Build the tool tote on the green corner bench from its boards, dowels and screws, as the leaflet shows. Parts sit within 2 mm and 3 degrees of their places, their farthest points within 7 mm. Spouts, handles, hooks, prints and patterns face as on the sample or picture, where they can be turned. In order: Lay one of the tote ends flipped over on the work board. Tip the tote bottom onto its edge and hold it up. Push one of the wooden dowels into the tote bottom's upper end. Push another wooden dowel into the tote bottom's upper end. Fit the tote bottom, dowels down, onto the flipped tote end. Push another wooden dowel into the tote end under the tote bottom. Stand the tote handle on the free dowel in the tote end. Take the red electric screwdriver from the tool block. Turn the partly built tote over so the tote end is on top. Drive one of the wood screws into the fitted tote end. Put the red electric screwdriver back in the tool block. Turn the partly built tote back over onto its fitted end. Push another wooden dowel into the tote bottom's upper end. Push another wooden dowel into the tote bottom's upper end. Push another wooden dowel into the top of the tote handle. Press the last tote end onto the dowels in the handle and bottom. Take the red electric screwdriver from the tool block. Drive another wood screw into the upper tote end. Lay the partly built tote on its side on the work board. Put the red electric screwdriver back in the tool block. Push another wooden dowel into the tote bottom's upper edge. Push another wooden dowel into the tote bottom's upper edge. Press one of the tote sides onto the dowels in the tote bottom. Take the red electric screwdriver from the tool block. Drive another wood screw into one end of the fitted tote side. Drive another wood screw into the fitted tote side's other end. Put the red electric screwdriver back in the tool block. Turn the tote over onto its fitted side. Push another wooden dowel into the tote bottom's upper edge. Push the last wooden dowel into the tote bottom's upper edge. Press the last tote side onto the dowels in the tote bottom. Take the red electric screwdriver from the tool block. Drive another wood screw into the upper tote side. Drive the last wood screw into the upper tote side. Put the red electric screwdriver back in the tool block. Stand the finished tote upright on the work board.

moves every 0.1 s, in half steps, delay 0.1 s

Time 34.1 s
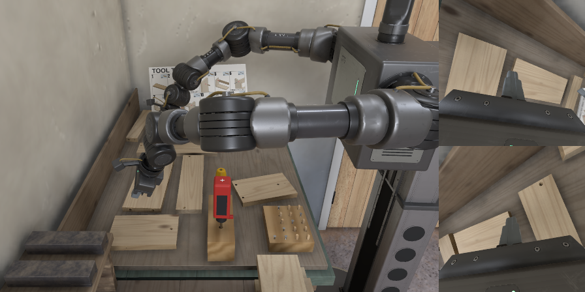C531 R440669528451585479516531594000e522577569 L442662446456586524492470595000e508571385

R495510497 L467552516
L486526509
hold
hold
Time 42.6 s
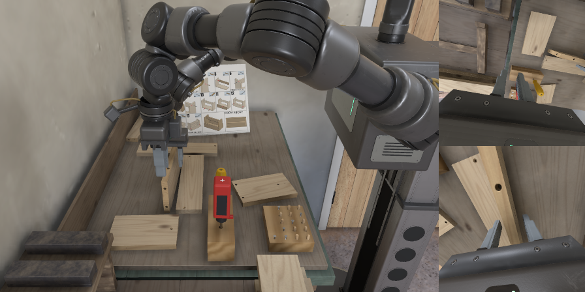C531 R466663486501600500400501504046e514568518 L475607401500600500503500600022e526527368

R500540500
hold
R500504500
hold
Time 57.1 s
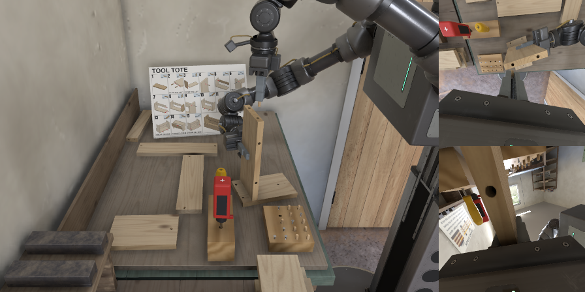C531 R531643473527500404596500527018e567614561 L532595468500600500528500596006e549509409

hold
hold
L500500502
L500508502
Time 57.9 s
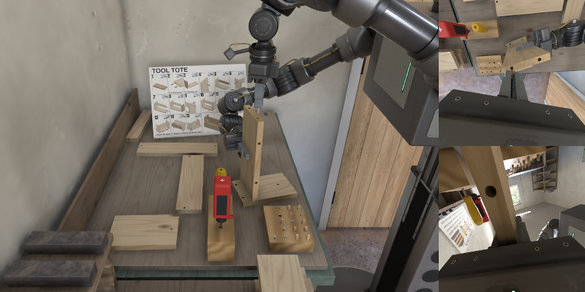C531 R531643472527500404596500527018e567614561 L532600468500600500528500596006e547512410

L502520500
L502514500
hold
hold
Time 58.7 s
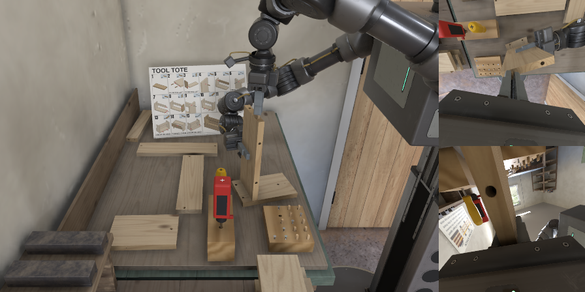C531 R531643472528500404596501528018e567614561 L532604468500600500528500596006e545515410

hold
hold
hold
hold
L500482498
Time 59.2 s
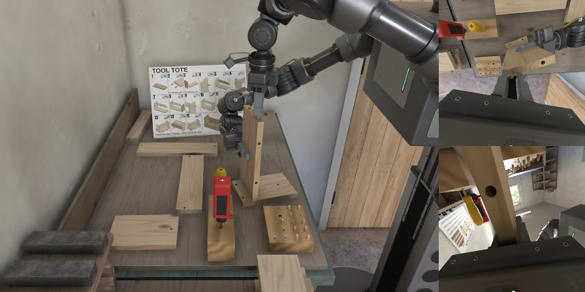C531 R531643472527500404596500527018e567614561 L532605468501600500528500596020e545516410

L499466496
L495474487
L493494477
L493516479
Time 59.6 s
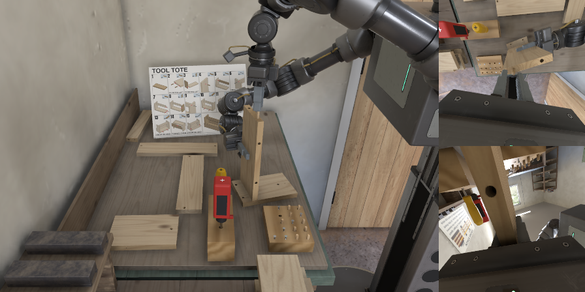C531 R531643473527500404596500527018e567614561 L531600466500600500528500596020e546513409

L496526491
L500532498
L502534500
L502538500
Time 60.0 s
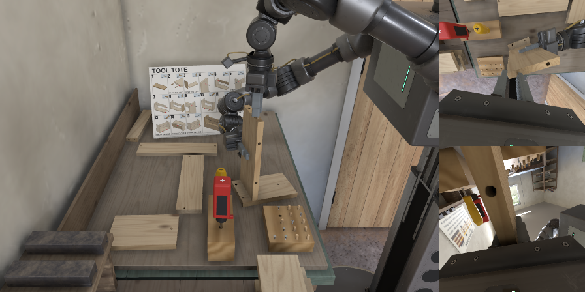C531 R531643473527500404596500527018e567614561 L531604464500600500528500596020e545515407

L500540498
L498536498
L498532498
L498520498
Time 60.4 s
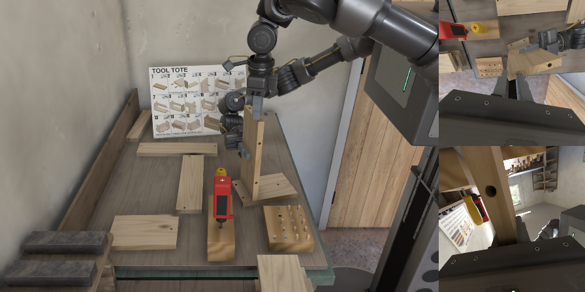C531 R531643473527500404596501527018e567614561 L531606465500600502528498596020e544517406

L499508496
L499504496
hold
L502504498
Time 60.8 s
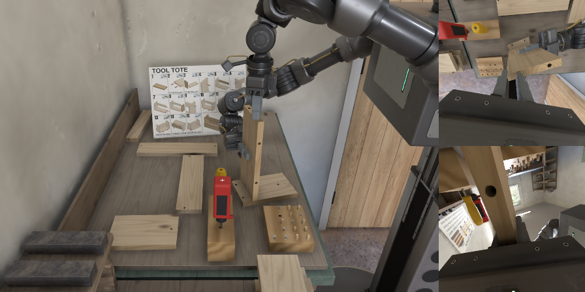C531 R531643472527500404596500527018e567614561 L531606464501600501528499596020e544517407

hold
hold
L503490497500502500503e508482498
L516476488e512474489
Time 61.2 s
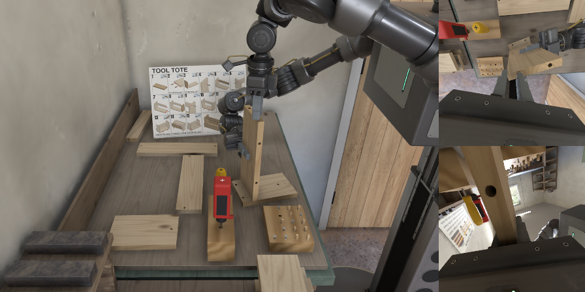C531 R531643472527500404596500527018e567614561 L531606464501600500528500596020e544517407

L547480471500500500503
L575502452500500500500
L575544450
L559578460500502500500
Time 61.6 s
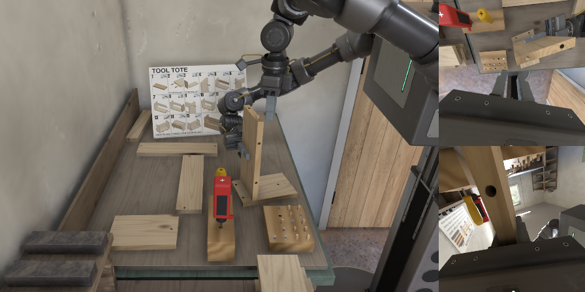C531 R531643473527500404596500527018e567614561 L541604458500600500529500596023e546513401

L541602474
L533612482
L529616485e472582514
L529614483500502500500
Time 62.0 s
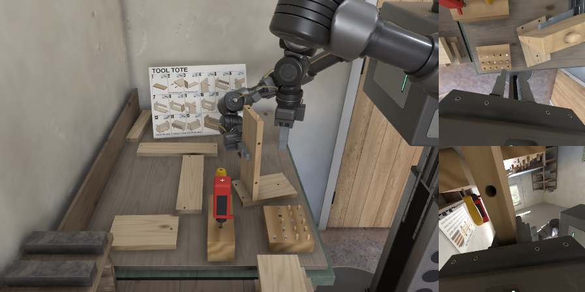C531 R531643472527500404596500527018e567614561 L550625452500600500530500595023e540526398

L529612481
L529614481
L525612484
L522604487500502500500
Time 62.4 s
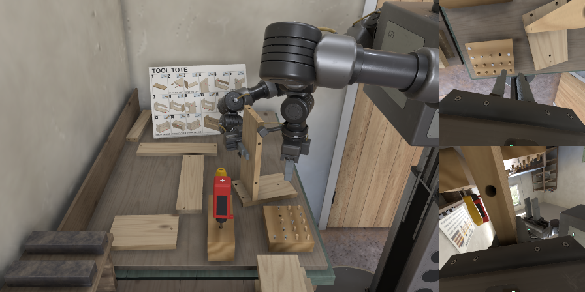C531 R531643472527500404596500527018e567614561 L555648449501600500531500595023e536544400

L514586491e499572506
L507564494
L502534498
L502512500
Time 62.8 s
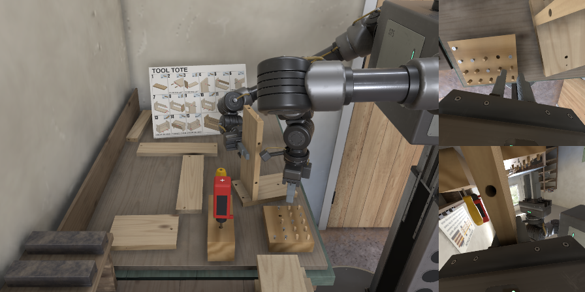C531 R531643472527500404596500527018e567613561 L558663447501600500531500595023e535560402

L500500500
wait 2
L500514498
L498530498500498502500
L500538498
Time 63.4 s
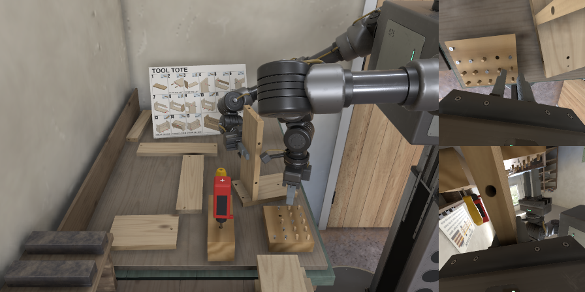C531 R531643472527500404596500527018e567613561 L558666447500600500531500595023e535562402

L500534500
L500520500
hold
hold
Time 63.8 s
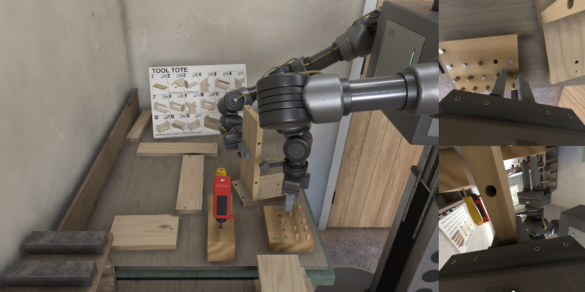C531 R531643473527500404596500527018e567613561 L558672447500600500531500595023e536568402

L500500500500500500477
hold
hold
hold
hold
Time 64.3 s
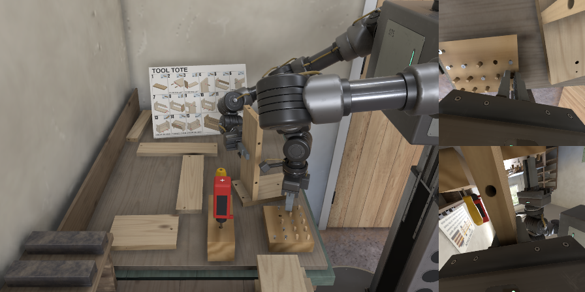C531 R531643473527500404596500527018e567613561 L557672447500600500531500595007e536568402

hold
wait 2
L502478500
L502454500
L500430502
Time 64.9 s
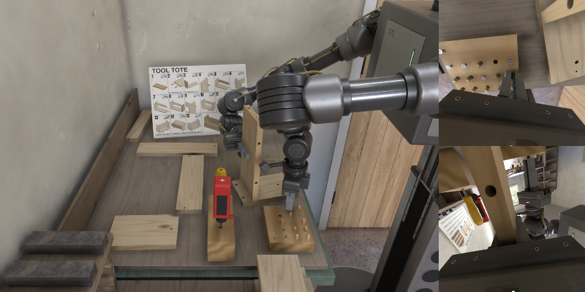C531 R531643472527500404596500527018e567613561 L558671447500600500530500595006e535567402

Re500502500 L499414506e497424505
L498398511e502406508
L497388515
L496384519
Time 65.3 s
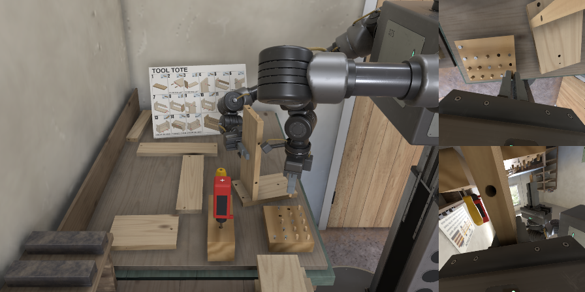C531 R531643472527500404596500527018e567613561 L557654448499600500530500595006e535552402

L491386525
L481390533
L468396542
L457404553e525424521
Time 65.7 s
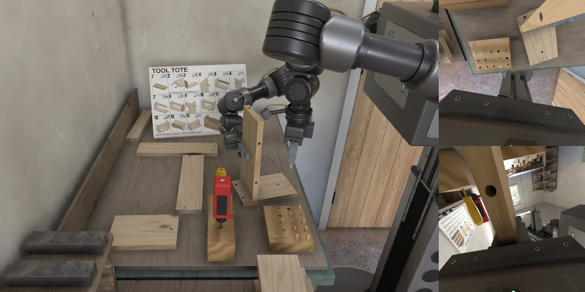C531 R531643472527500404596500527018e567614561 L555631453499600500531500595006e538533402

L448414559
L441420567
L437424567
L437426567
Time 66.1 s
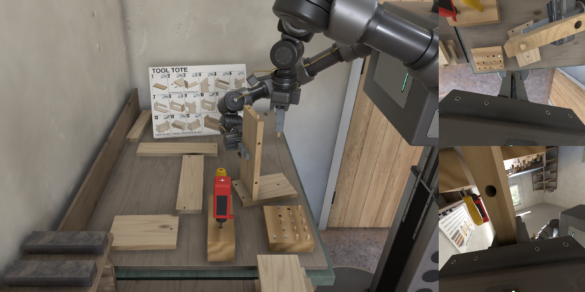C531 R531643472527500404596500527018e567614561 L545613465500600500530500595006e543520408

L435426568
L439430567
L444440560
L460472542
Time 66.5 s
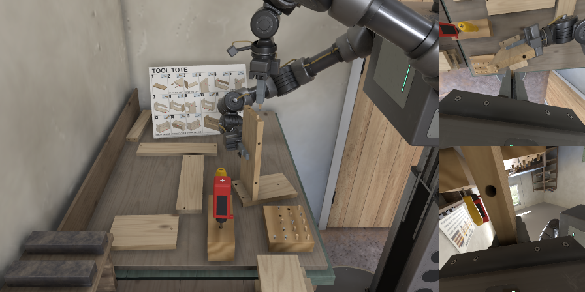C531 R531643472527500404596500527018e567614561 L534600477500600500531500595006e549513420

L478504521
L493516506
hold
hold
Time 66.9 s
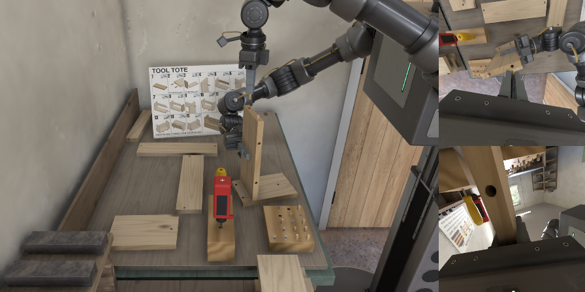C531 R531643473527500404596500527018e567614561 L527595484500600500531500595006e551513428

hold
L500500500
L498508500
L498522500
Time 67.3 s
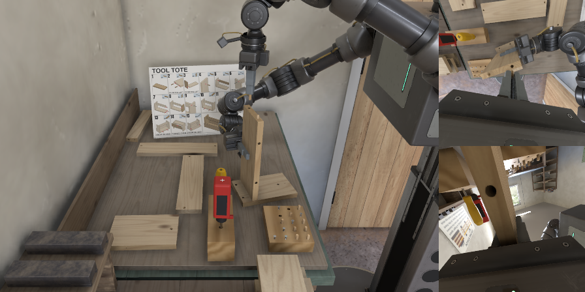C531 R531643473527500404596500527018e567614561 L527596484500600500531500595006e551513428

L498532500
L500534500500502500500
L500528500
L500520500500500500500
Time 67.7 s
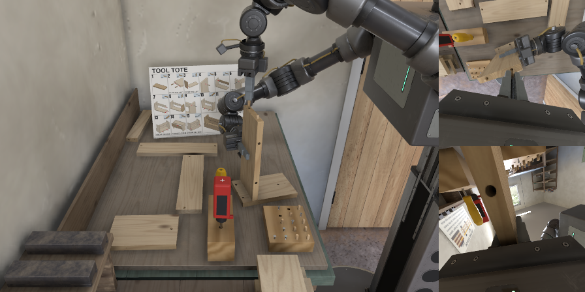C531 R531643473527500404596500527018e567614561 L527601485500600500531500595006e549516428

L500514500
hold
hold
L500502500
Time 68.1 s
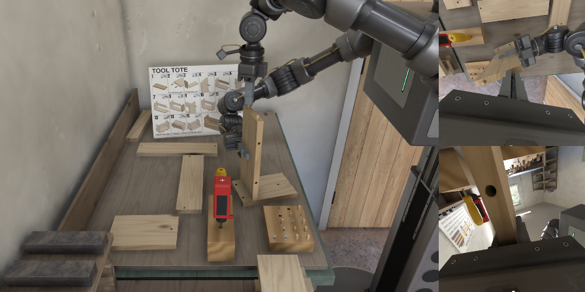C531 R531643473527500404596500527018e567614561 L527604485500600500531500595006e548518428

hold
L502500500500500500514
hold
hold
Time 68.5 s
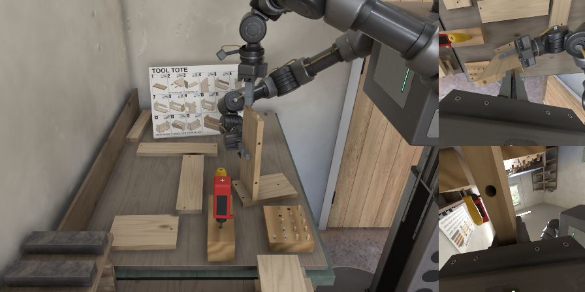C531 R531643473527500404596500527018e567614561 L527605485500600500531500595006e548518428

hold
L500498500
hold
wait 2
L500482498
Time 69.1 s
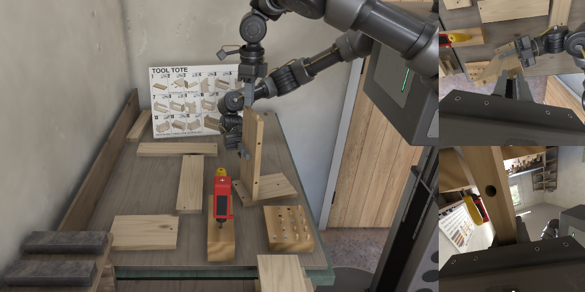C531 R531643472527500404596500527018e567614561 L527604485500600500531500595020e548518428

L499468496
L496474484
L494496475
L493514479
